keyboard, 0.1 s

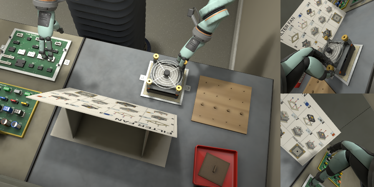R -262 689 460, 0 100 0, -25 0 -97, 81, tips 13 -10 103, 18 89 104, 3 90 105. L 155 834 482, 1 100 0, 64 -1 77, 12, tips 9 -25 104, 21 -48 106, 6 -52 105. Base. Camera 933, 0 92 39, 100 0 0

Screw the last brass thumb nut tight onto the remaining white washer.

R> a1 L> e10 x12
